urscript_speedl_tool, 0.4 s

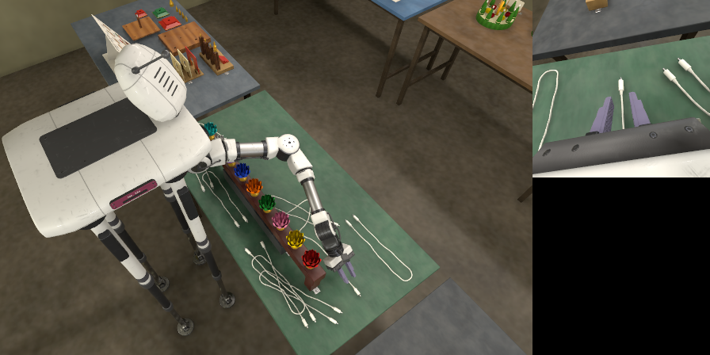R 295 1392 488, 45 70 -55, -77 -1 -64, 28. Base. Camera 2248, -2 82 57, 100 2 0

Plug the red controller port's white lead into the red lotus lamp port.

speedl(in_tool([0.013, -0.002, 0.027, -0.05, -0.02, 0.06]), a=5)
rq_move(188)
set_base([0.000, 0.000, 0.000])
